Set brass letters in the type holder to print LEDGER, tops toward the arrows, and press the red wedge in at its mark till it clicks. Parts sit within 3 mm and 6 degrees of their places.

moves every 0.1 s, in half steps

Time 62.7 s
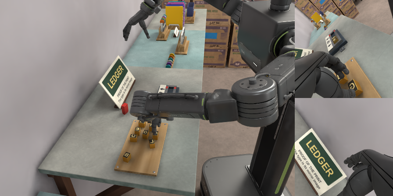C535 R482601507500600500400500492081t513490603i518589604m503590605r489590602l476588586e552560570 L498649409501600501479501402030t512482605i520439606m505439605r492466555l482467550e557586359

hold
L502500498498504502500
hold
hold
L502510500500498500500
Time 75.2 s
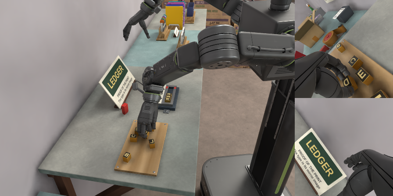C535 R482601507500600500400500492081t513490603i518589604m503590605r489590602l476588586e552559570 L489654410500600500533500595019t513477604i520445605m505445605r492467549l482466544e541566388

L502474498
L503452503500502500500e511470498
L508436512500508500500e515450507
L519436537500524500500e516436520
L531446566500544500500r500499499e515438526
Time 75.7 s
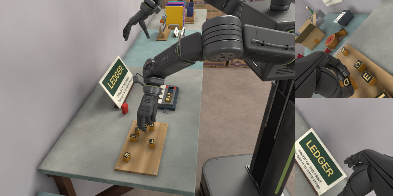C535 R482601507500600500400500492081t513490603i518589604m503590605r489590602l476588586e552560570 L489647411500600500535500594019t513477604i520445605m505445605r492466548l482465543e543559389

L546466602500568500500e511450533
L557482633500586500500e505466534
L567494654500600500500e498482536
L572498663500606498500e490504528
L573500667500610498500e483526521
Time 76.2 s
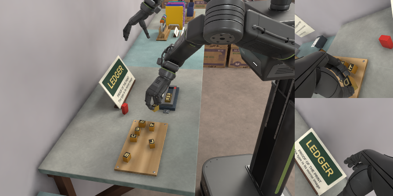C535 R482601507500600500400500492081t513490603i518589604m503590605r489590602l476588586e552559570 L498641434500600499576501565019t513477604i520445605m505445605r492465547l482465543e544552396

L573498667502610498500e481532522
L570498660502606500500e477542522
L565500647504596501500e475550521
L553506616502576500500e476556517
L538514582502554500500e479552510
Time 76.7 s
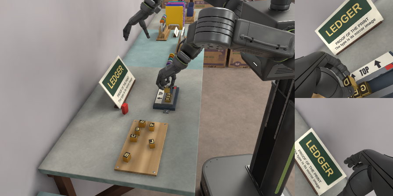C535 R482601508500600500400500492081t513490603i518589604m503590605r489590602l476588586e552559570 L512641465500600499600500499019t513477604i520445605m505445605r492465547l482465543e540559401

L521524547502532500500e484544507
L511532523e488536508
L505532507e491528502
L504526501e494520501
Le497510503
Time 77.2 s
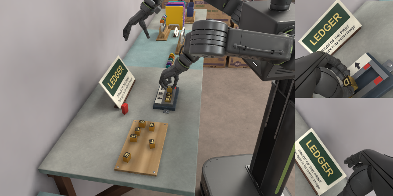C535 R482601508500600500400500492081t513490603i518589604m503590605r489590602l476588586e552559570 L515647474500600500598500480019t513477604i520445605m505445605r492465547l482465543e537566402

L502506498502500500500
hold
hold
hold
L501500496500500500500
L501502494e498514491
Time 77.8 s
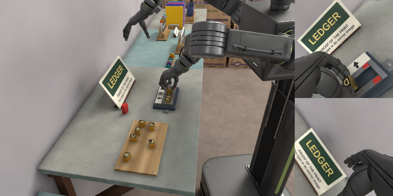C535 R482601508500600500400500492081t513490603i518589604m503590605r489590602l476588586e552560570 L515648474500600500598500480019t513477604i520445605m505445605r492465547l482465543e537567402

L501506494e497524487
L502510492e496532483
L502512492e497528487
L501512494e497520493
L501512494e498514498
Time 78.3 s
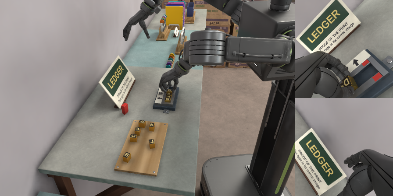C535 R482601507500600500400500492081t513490603i518589604m503590605r489590602l476588586e552560570 L515650473500600500598500480019t513477604i520445605m505445605r492465547l482465543e537571400

L501510494e498514498
L501508494e499510496
L501506494
L501502494
hold
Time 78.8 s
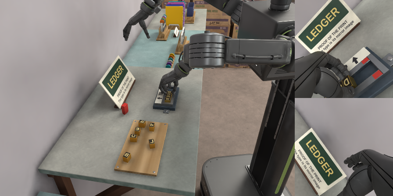C535 R482601508500600500400500492081t513490603i518589604m503590605r489590602l476588586e552559570 L515652472500600500598500480019t513477604i520445605m505445605r492465547l482465543e536573399

hold
Lt501490498i499505499m499505498r500499500
L501496496t500496499i500502499m500502499
L503488497t500501500i500499500m500499500r500501500
L501478496t500501500i500499500r500501500
L499462494500502500500t500502500i500498500m500498500
L496450489500508500500t500502500i500498500m500497500
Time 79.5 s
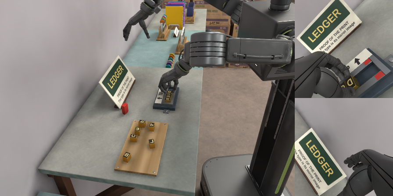C535 R482601507500600500400500492081t513490603i518589604m503590605r489590602l476588586e552559570 L515649472500600500598500480023t513479605i520444605m505443605r492465547l482465543e537571398

L484458468500526500500t500503500i500496500m500496500r500500502l500501503
L468472440500546500500r500501505l500501502e532470417
L449492405500572498500r500500504l501502505e547474387
L436504380500590498500r500501503l500501503e557464387
L437508382502586500500r500500502l500500503e550460421
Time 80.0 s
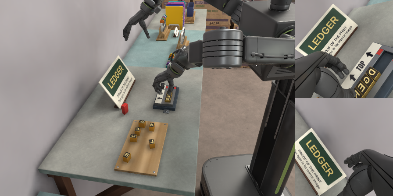C535 R482601507500600500400500492081t513490603i518589604m503590605r489590602l476588586e552560570 L508645459502600499585498448029t513481605i521440605m505440605r492466551l482467547e544565382

L446506400503574503500i499500500l500500502e535458459
L451500422503560505500r500500502e522492466
L453500433503554505500e518546446
L450504426501558504500r500500502l500500501e517606428
L448508409502570502500e517634432
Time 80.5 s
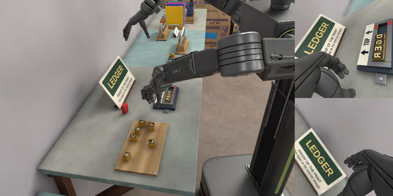C535 R482601508500600500400500492081t513490603i518589604m503590605r489590602l476588586e552559570 L497646442500600499554499416029t513482605i520440605m505440605r492466554l482467549e549567371

L443510392502582500500r500500502
L440512381502592498500
L438512380504594501500
L447510403504582501500
L462506428504562501500
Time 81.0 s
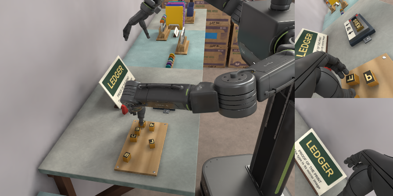C535 R482601507500600500400500492081t513490603i518589604m503590605r489590602l476588586e552559570 L484649419500600499500499400029t513482605i520440605m505440605r492466556l482467550e548589369

L480502459502538500500
hold
hold
hold
hold
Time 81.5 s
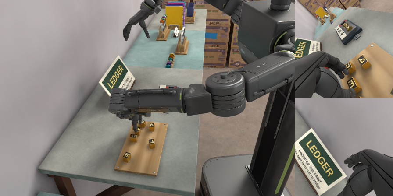C535 R482601507500600500400500492081t513490603i518589604m503590605r489590602l476588586e552559570 L481649414500600500484500401029t513482605i520440605m505440605r492466556l482467550e545591375

hold
hold
hold
L503498503
hold
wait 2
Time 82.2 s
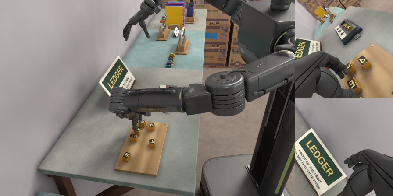C535 R482601507500600500400500492081t513490603i518589604m503590605r489590602l476588586e552559570 L481649415500600500484500401029t513482605i520440605m505440605r492466556l482467550e545591375

L502510498
L504520499
L504524499
L504522499t500497500i500503500m500503500
L504516499t500495500i500505500m500505500
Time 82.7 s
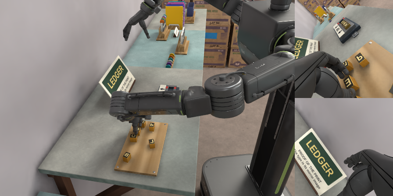C535 R482601507500600500400500492081t513490603i518589604m503590605r489590602l476588586e552559570 L481653415500600500483500401027t513480605i520441605m505441605r492466556l482467550e545593375

L502508500i500505500m500505500
L502502500t499495500i500505500m500505500
Lt499500500i500501500m500501500
Lt500495499i500503499m500502499r500500499
Lt501489497i500504498m500504498r500500497l501500498
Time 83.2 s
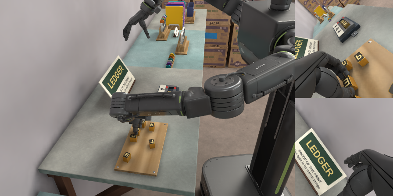C535 R482601507500600500400500492081t513490603i518589604m503590605r489590602l476588586e552559570 L481654415500600500484500401021t513478605i520445605m506444605r492466555l482467550e545594375

Lt502485496i499506498m499506497
hold
Li499507498m499507497r500500498l500500498
Lm500507498r500500498
Lr500500498l500500498
Lr500500498l500499498
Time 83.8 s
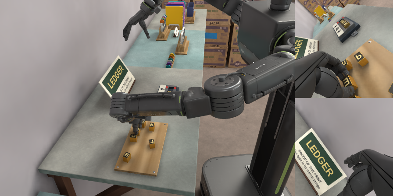C535 R482601507500600500400500492081t513490603i518589604m503590605r489590602l476588586e552559570 L481654415500600500484500401019t513477604i520445605m505445605r492466551l482466546e545594375

hold
Lr500500498l500499498
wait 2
L504488501r499499498l500499499e500486502
L504474501
L505450503500496500500
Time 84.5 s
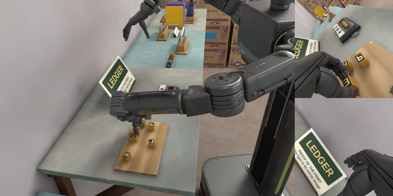C535 R482601507500600500400500492081t513490603i518589604m503590605r489590602l476588586e552559570 L481653415500600500484500401019t513477604i520445605m505445605r492466548l482465543e545592375

L508436510500492500500
L521434535500476500500
L537446565500456500500r500499499
L560466603498428502500e535442450
L574482630500412502500e530424465
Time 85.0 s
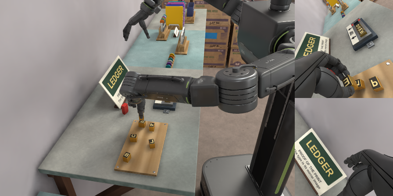C535 R482601507500600500400500492081t513490603i518589604m503590605r489590602l476588586e552560570 L487642425500600497511497401019t513477604i520445605m505445605r491465547l482465543e549584368

L577490629504414501500e516408493
L569494615506426501500e498394530
L559496597506436501500e489380561
L551498585504442501500e484372593
L551498576504446499500e485390601
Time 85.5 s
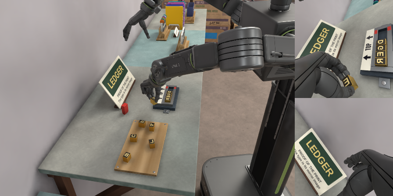C535 R482601507500600500400500492081t513490603i518589604m503590605r489590602l476588586e552560570 L498641447499600498557499418019t513477604i520445605m505445605r491465547l482465543e549562374

L552498572503450497500e484442576
L550498572502450498500e480494547
L544498573502450500500
L542496579503444503500
L551496597503432503500
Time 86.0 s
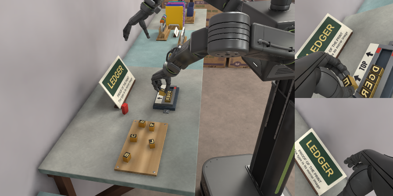C535 R482601507500600500400500492081t513490603i518589604m503590605r489590602l476588586e552560570 L508642462501600499582499442019t513477604i520445605m505445605r491465547l482465543e545557385

L559498609503424503500e451548604
L554504600502432502500e456548609
L542514572502450502500
L526526540502470500500
L513534515t500486496i499507499m500506498r500499500
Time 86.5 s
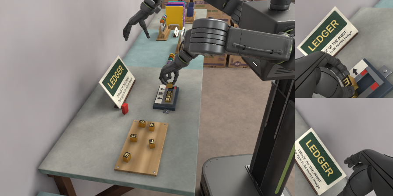C535 R482601508500600500400500492081t513490603i518589604m503590605r489590602l476588586e552560570 L516644478500600500597500475019t513477604i520445605m505445605r491465547l482465543e538565403

L505532503
L504524499
L502512498
hold
hold
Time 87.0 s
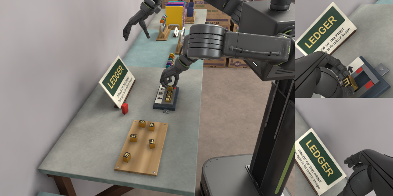C535 R482601508500600500400500492081t513490603i518589604m503590605r489590602l476588586e552560570 L516648478500600500597500478019t513477604i520445606m506445605r492464547l482464543e536569405

hold
hold
hold
hold
L501498496
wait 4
L502500498
L503502497500498500500
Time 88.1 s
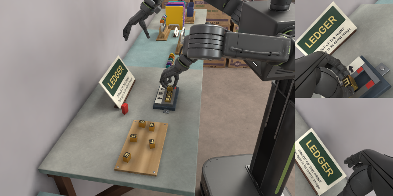C535 R482601508500600500400500492081t513490603i518589604m503590605r489590602l476588586e552560570 L516648478500600500597500478019t513477604i520445606m506445605r492464547l482464543e536569405

L503504495500496500500
L501508494
L501510494
L501512494500498502500
L501512494t502486496i499507498
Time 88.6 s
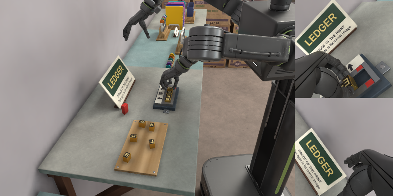C535 R482601508500600500400500492081t513490603i518589604m503590605r489590602l476588586e552560570 L516650477500600500598500479019t513477604i520445606m506445605r492464547l482464543e536571405

L502510492
L502510492
L501506494500500500500
L501504494
hold
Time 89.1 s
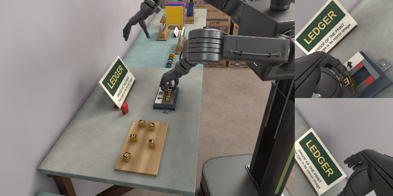C535 R482601508500600500400500492081t513490603i518589604m503590605r489590602l476588586e552560570 L516652476500600500598500480019t513477604i520445606m506445605r492464547l482464543e536572404

hold
Lt501488497i499506498
L501496496t501494499i500503499m500503499
L501488496t500501500i500499500m500499500e502490500
L501478496t500501500e504480499
L501460494500502500500t500502500i500498500m500498500e508468491
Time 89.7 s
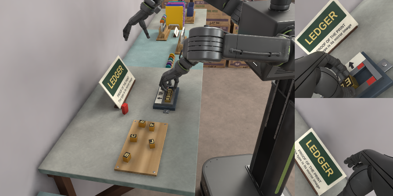C535 R482601508500600500400500492081t513490603i518589604m503590605r489590602l476588586e552559570 L516650476500600500598500480022t514479605i520444606m506444606r492464547l482464543e536571404

L501450488500506500500t500502500i500498500m500498500
L493456464500516500500t499505500i500494500m500495500r500501502l500501502
L484470433500530500500t499504500i500495500r500501503l500501503
L472490392500546500500r500502506l501502504e542480372
L465500359500558500500i500499500l500501502e560480351
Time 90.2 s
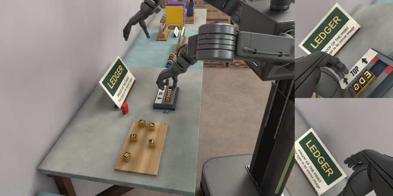C535 R482601508500600500400500492081t513490603i518589604m503590605r489590602l476588586e552560570 L513644467500600500594500467032t513483605i520438606m506439605r492465550l482466546e540565392

L461508340500568498500r500500503l501502503e575494342
L462510334500570498500r500500502e582504354
L463510347502566500500r500500502l501501502e575496389
L465508366502560502500e563502417
L462506379501554504500l500500501e556542422
